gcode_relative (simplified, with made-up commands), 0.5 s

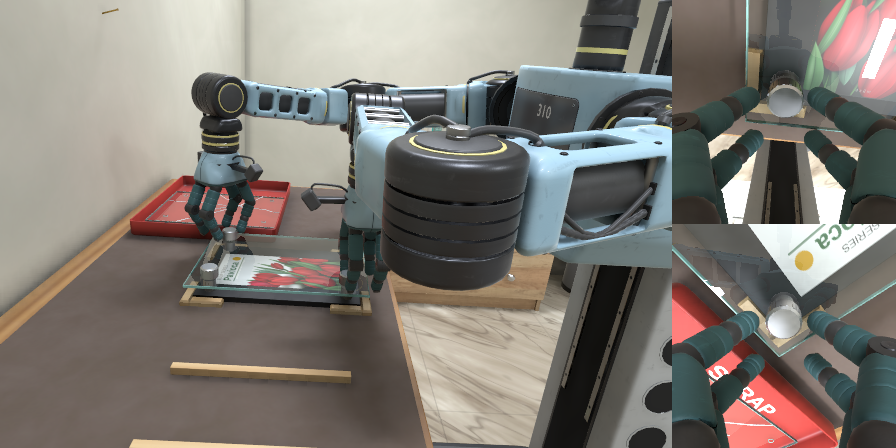R 580 -105 817, 0 0 -100, 61 79 0, 33, tips 19 -25 131, 19 24 131, -19 24 131, -19 -24 131. L 348 47 815, 0 0 -100, 12 -99 0, 33, tips 19 24 131, 19 -25 131, -19 -24 131, -19 24 131. Base. Camera 410 653 1118, -3 -94 -35, -100 1 7

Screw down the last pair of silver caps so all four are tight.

T1 G91 G1 X-0.6 Y19.0 Z-0.5 A0.1 B0.1 C61.1 S33.4
T2 G91 G1 X13.7 Y-12.6 Z0.4 A-0.4 B0.1 C61.4 S32.4
